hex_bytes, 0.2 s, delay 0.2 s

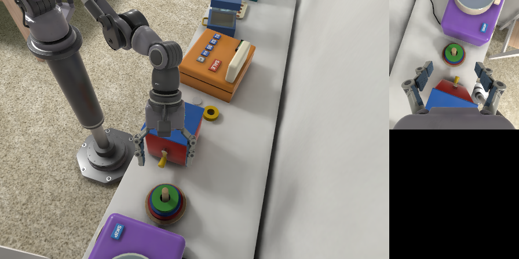R -24 531 244, 1 86 -51, -100 0 -2, 93. Camera 1485, 7 84 53, 100 -8 0

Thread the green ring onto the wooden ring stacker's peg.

8008008008008008001F8
